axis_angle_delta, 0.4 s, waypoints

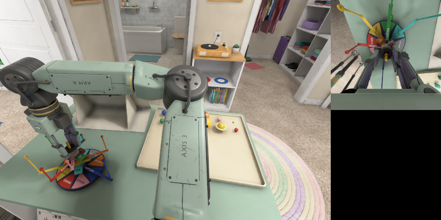R 590 287 137, 0 0 -100, 93 -36 0, 32. Base. Camera 242 -6 533, 79 -6 -61, -7 -100 0

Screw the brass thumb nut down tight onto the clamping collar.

position: 0.0 0.0 0.5; rotation: 0.53 0.60 0.60 0.1; gripper: 4.0
base: 0.0 0.0 0.0
